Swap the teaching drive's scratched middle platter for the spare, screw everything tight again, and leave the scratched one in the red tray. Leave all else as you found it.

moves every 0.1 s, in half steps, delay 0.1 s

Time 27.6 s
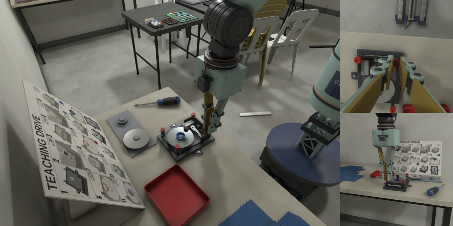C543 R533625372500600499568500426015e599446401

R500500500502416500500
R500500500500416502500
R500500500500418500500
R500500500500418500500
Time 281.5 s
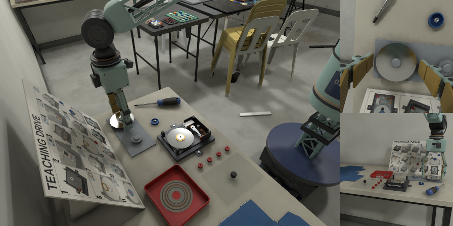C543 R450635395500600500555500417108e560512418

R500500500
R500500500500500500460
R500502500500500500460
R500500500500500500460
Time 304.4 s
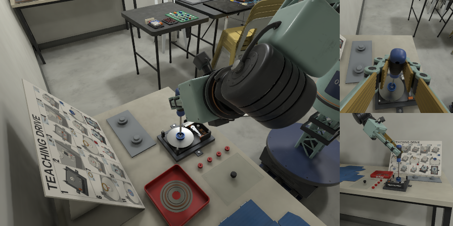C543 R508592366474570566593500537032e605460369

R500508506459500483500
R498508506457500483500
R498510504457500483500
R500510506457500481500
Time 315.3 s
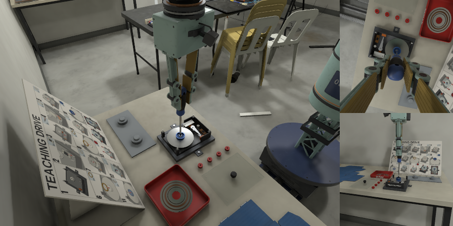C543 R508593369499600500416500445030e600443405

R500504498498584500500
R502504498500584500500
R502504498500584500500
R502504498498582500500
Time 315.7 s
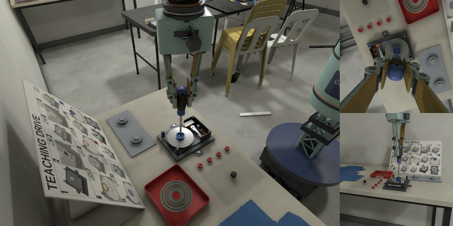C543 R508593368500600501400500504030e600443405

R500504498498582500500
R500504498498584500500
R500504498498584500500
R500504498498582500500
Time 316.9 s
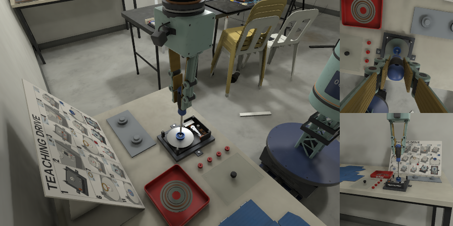C543 R508590368500600500429500571030e600443405

R500500502500420500500
R502500502500418500500
R500500502500418500500
R500500502500418500500
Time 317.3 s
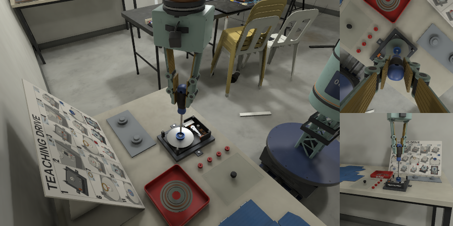C543 R508591368500600500403500525030e601442405

R500500502500418500500
R500500502500420500500
R498500502500420500500
R498500502500418500500
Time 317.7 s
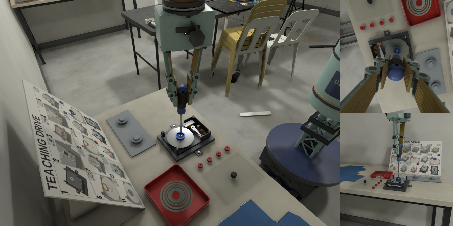C543 R508591369500600500406500466030e600443406

R498500500500418500500
R498498500500418500500
R498500500502418500500
R500500502500418500500
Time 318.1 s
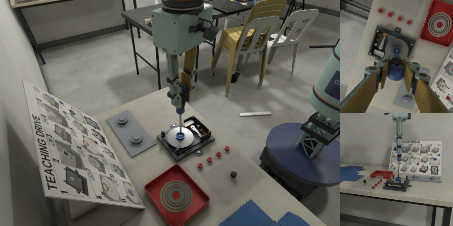C543 R507591369500600500443500418030e600443406

R498500500500418500500
R498498500500418500500
R498500498500418500500
R498500500500418500500
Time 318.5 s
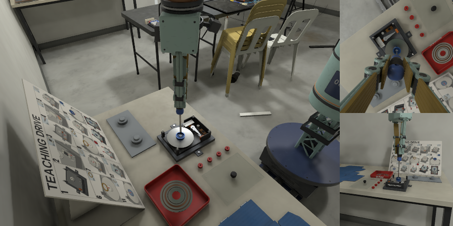C543 R507591369500600500508500400030e600443405

R498500500500418500500
R498500498500418500500
R498500498500418500500
R500500498500418500500
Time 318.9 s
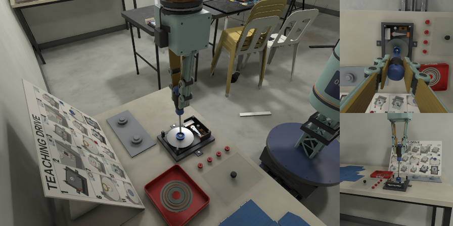C543 R507591369500600500558500418030e600444405

R500500498500418500500
R500500498500418502500
R500500498500418500500
R500500498500418500500
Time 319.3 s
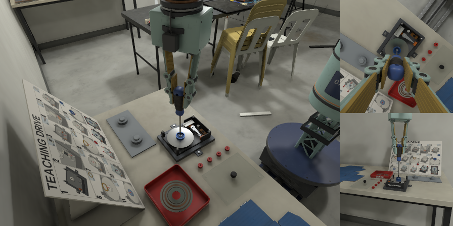C543 R507591368500600500594500467030e600443405

R500500498500418500500
R502500498500418500500
R502500500500418500500
R500500500500418500500
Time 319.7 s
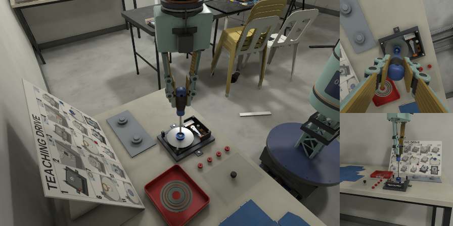C543 R507591368500600500596500527030e600443405

R500500500500428500500
R502504498500458500500
R502510498
R500512500
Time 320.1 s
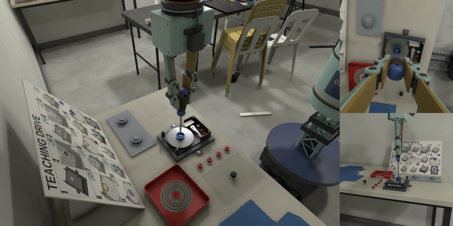C543 R507592368500600500582500557030e600444405

R500510502500510500500
R498504500498540500500
R498504500500568500500
R498504500500582500500
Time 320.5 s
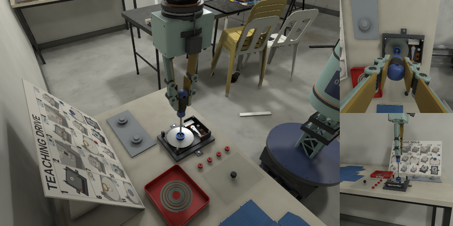C543 R507593368500600500596500527030e599444405

R500504502500584502500
R500504502498584502500
R500504502498584500500
R498504502500584500500
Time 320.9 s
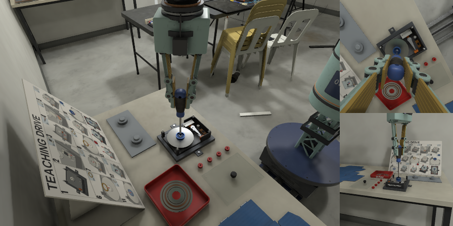C543 R507593368500600500596500474030e599444405

R500504502500584500500
R500504502500584500500
R500504502498584500500
R500504502500584500500
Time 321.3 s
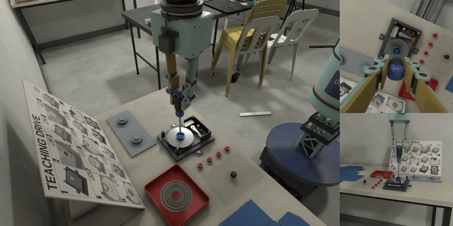C543 R507593369500600500558500418030e599444405

R502504502500584500500
R502504502500584500500
R502504502500584500500
R502504500500584500500
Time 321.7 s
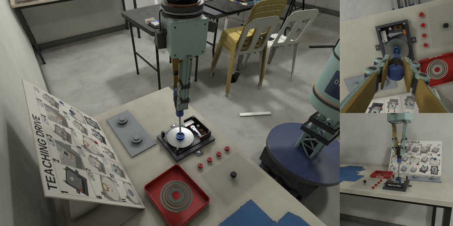C543 R507593369500600500500500400030e599444405

R502504500500584500500
R502504500498584500500
R502504502498582500500
R502504500498582500500
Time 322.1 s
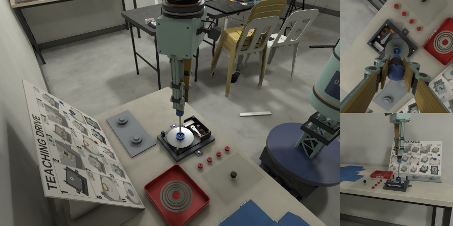C543 R507593369500600500449500414030e600444405

R502504500500584500500
R500504498500584500500
R500504500498584500500
R502504500498584500500
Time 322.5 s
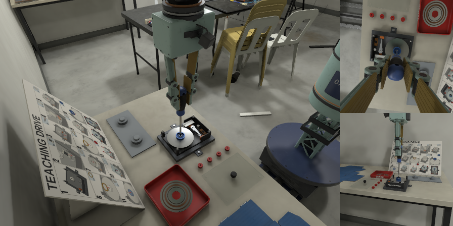C543 R508593369500600501409500459030e600444405

R502504500498584500500
R502504498500584500500
R500504498500584500500
R500504498498584500500
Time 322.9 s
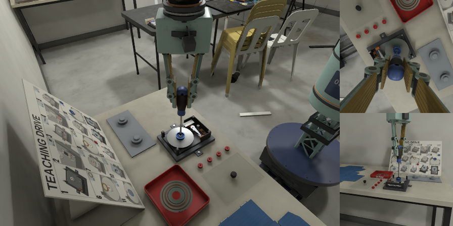C543 R508593368500600501402500519030e600444405

R500504498498584500500
R500504498498582500500
R500504498500582500500
R500504498500568500500
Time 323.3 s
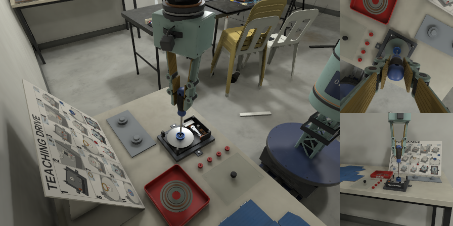C543 R508593368500600501430500571030e599444405

R502504500498538502500
hold
R500504500
hold
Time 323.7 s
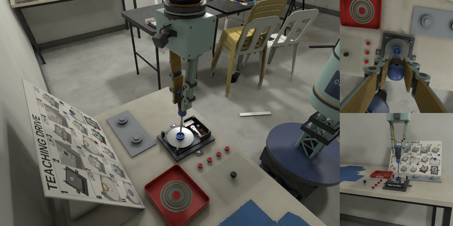C543 R508593368499600500442500582030e600443405

R498500498
R500490500
R500484500498484500500
R500486500500452500500
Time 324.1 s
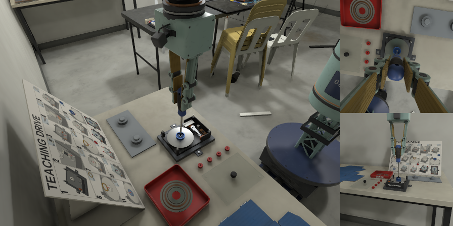C543 R508591368500600500439500579030e600443405

R500496502500428500500
R502500502500420500500
R502500502500418500500
R500500502500418500500
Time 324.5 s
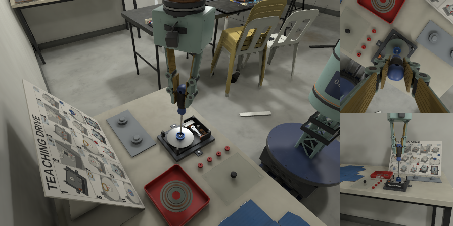C543 R508591368500600500406500534030e601442405

R498500502502418500500
R498498502500420500500
R500500500500418500500
R500500502500418500500
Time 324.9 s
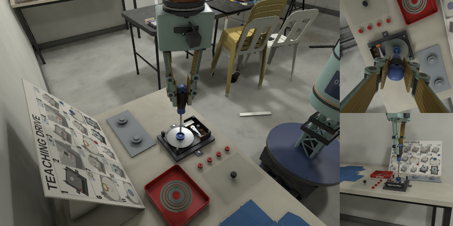C543 R508591369500600500403500474030e600442406

R500500502500418500500
R498500502500418500500
R498500500500418500500
R498500500502418500500
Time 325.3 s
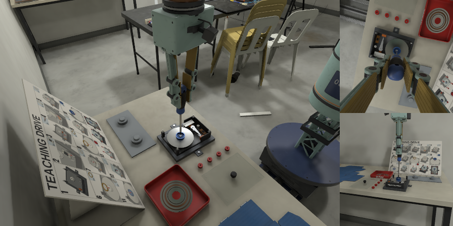C543 R508591369500600500442500419030e600443406

R498500500502418500500
R498500500500418500500
R498500500500418500500
R498498500500418500500
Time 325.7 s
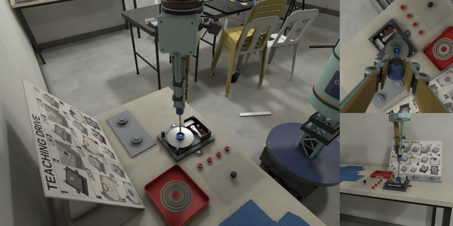C543 R507591369500600500492500400030e600443405

R498500500500418500500
R498500500500418500500
R498500498500418500500
R500500498500418500500
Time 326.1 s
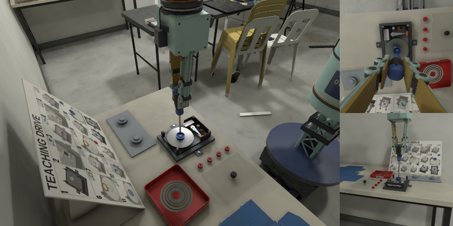C543 R507591369500600500551500414030e600443405

R500500498500418500500
R500500498500418500500
R500500498500420500500
R500500498500418500500
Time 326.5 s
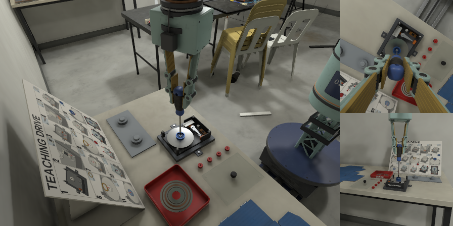C543 R507591368500600500594500465030e600444405

R500500498500418500500
R500500498500418500500
R500500498500418500500
R502500498500418500500
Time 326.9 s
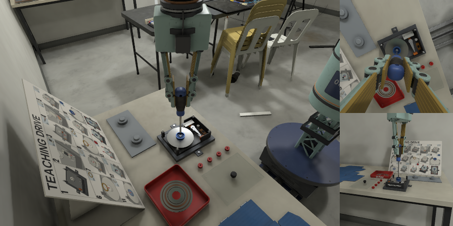C543 R507591368500600500598500518030e600444405

R502500500500418500500
R502502500500440500500
R500506500500472500500
R500510500
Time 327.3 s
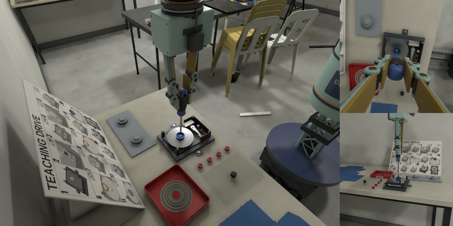C543 R507592368500600500582500557030e600444405

R500512500
R500508500500522500500
R500504500500554500500
R498504500500576500500
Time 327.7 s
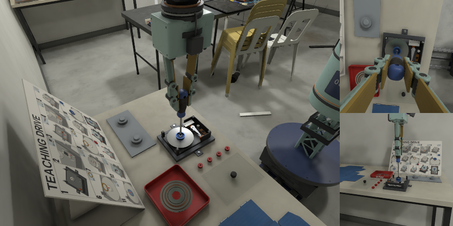C543 R507593368500600500591500542030e599444404

R500504502500582500500
R500504502500584500500
R500504502498584502500
R500504502500584500500
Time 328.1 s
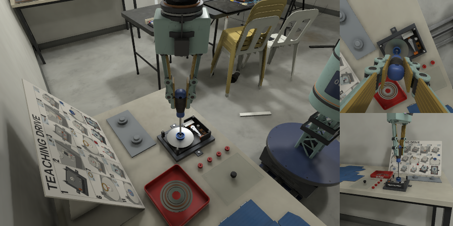C543 R507593368500600500597500475030e599444405

R498504502500584500500
R500504502500584500500
R500504502500584500500
R500504502500584500500
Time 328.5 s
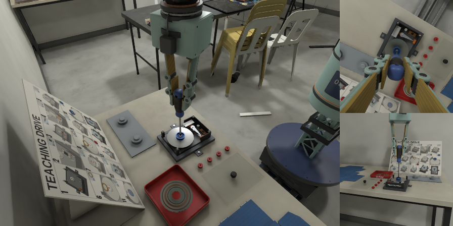C543 R507593368500600500565500424030e599444405

R500504502500582500500
R502504502500582502500
R502504502500584502500
R500504500500584500500
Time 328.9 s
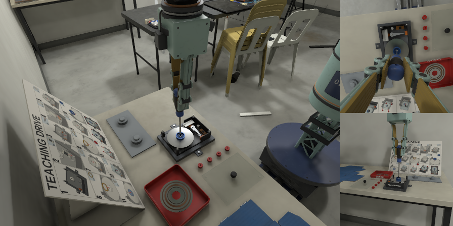C543 R507593369500600500517500401030e599444405

R500504502500584500500
R502504502500584500500
R502504502500584502500
R502504500500584500500
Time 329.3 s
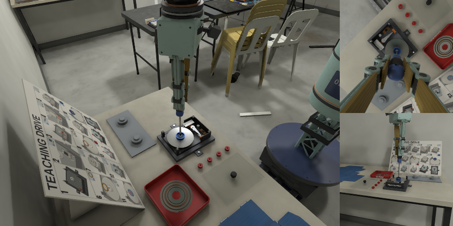C543 R507593369500600500457500410030e599444405

R502504500500584500500
R502504500500584500500
R502504500500584500500
R502504500500584500500
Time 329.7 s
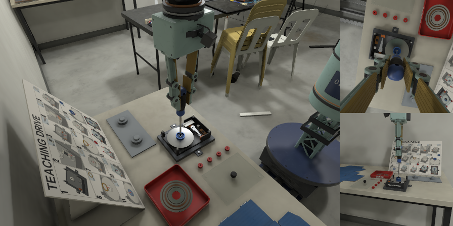C543 R508593369500600500413500451030e600444405

R502504500500584500500
R502504498500584500500
R500504498500582500500
R500504498500582500500
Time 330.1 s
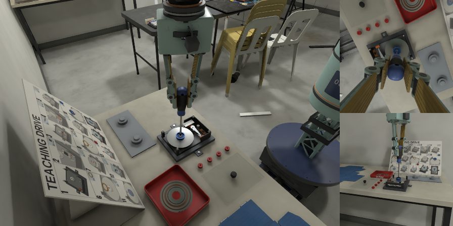C543 R508593368500600501400500509030e600444405

R502504500498584500500
R500504500498584500500
R500504498498584500500
R500504498500582500500
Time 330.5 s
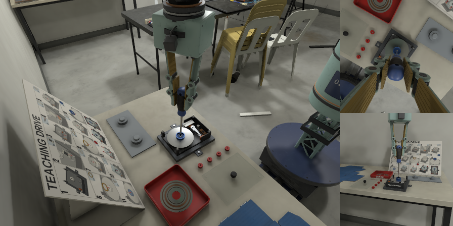C543 R508593368500600500424500565030e600444405

R500504498500556500500
hold
hold
hold
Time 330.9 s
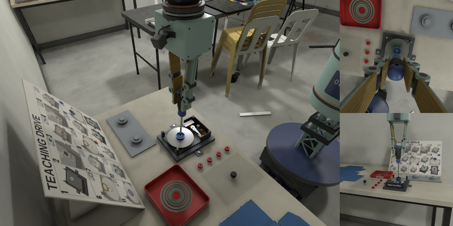C543 R508593368500600500442500581030e599444405

R502494500500502500500
R502484500500496500500
R502484500500466500500
R500494502500434500500
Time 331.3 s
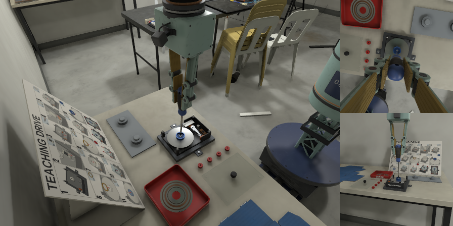C543 R508591368500600500434500575030e601443405

R500502502500420500500
R500500502500420500500
R500498502500420500500
R500498502500418500500
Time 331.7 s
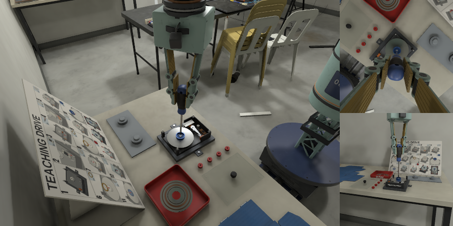C543 R508591369500600500402500518030e601442405

R500500502500418500500
R498500502500418500500
R498500500500418500500
R498500500500418498500
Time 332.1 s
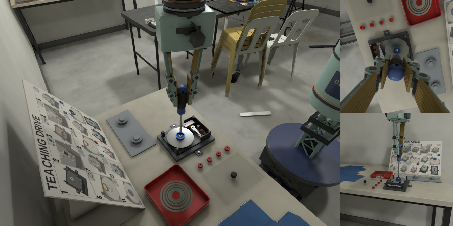C543 R508591369500600500406500465030e600443406

R498500502500418500500
R498500502500418500500
R500498500500418500500
R498500500500418500500
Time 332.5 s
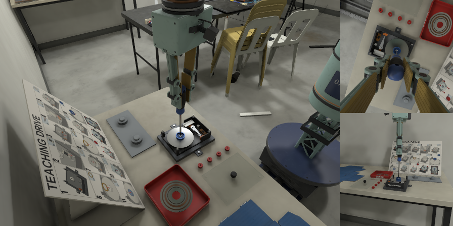C543 R507591369500600500443500418030e600443406

R498500500502418500500
R498500500500420500500
R498500500500418500500
R498500500500418500500
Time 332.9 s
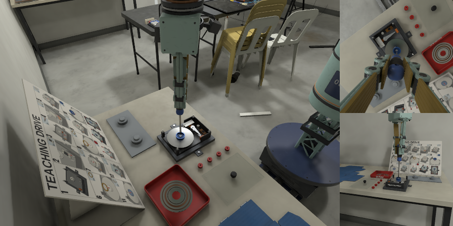C543 R507591369500600500501500400030e600443405

R500500498500418500500
R500500498500418500500
R498500498500418500500
R498500498500418500500
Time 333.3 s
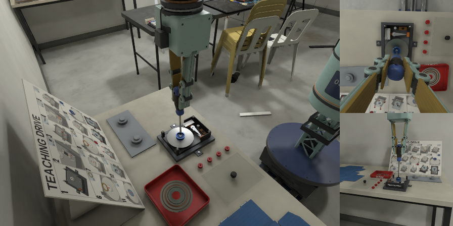C543 R507591368500600500558500419030e600444405

R500500498500418500500
R500500498500418500500
R500500498500418500500
R500500500500418500500
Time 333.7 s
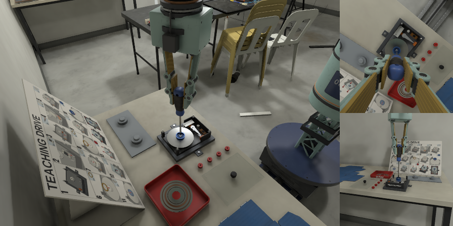C543 R507591368500600500594500467030e599444405

R500500500500418500500
R500500498500418500500
R500500498500418500500
R502500498500418500500
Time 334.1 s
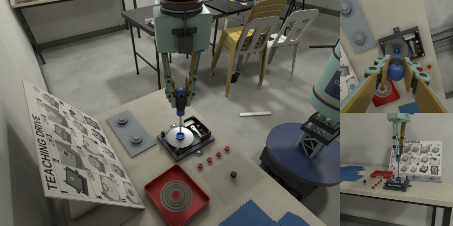C543 R507591368500600500594500534030e599444405

R502500498500428500500
R502504500500458500500
R500508500
R500512500
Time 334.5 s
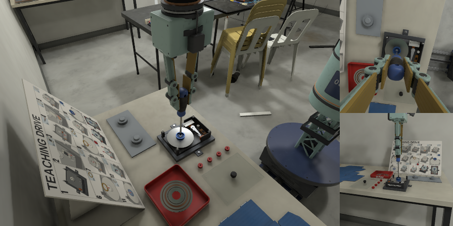C543 R507592368500600500582500558030e599444405

R500510500500510500500
R500506500500540500500
R498504502498570500500
R498504502500582500500
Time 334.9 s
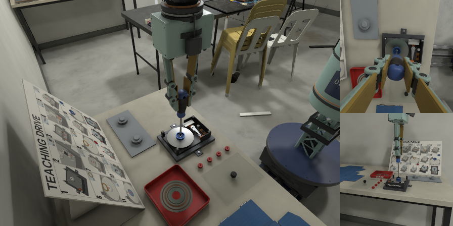C543 R507593368500600500594500534030e599445405

R500504502500584502500
R500504500500584502500
R500504502500584500500
R498504502498582500500
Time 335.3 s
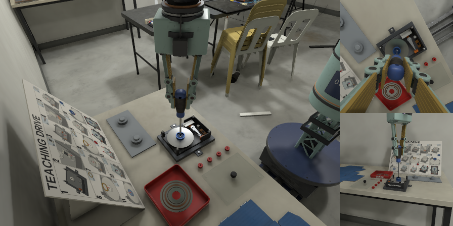C543 R507593368500600500596500473030e599444405

R500504502500582500500
R500504502500584502500
R500504502500584500500
R500504502500584500500
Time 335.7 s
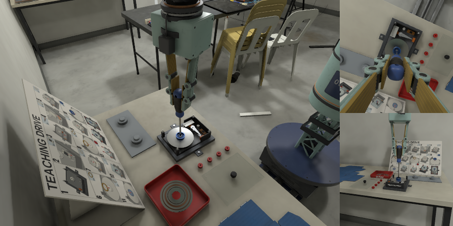C543 R507593368500600500564500423030e599444405

R502504502500584500500
R502504502500582500500
R502504502500582500500
R500504502500584500500
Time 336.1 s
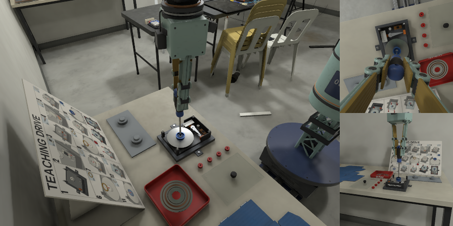C543 R507593369500600500508500400030e599444405

R502504500500584500500
R502504500500584500500
R502504500500584500500
R502504500500582500500
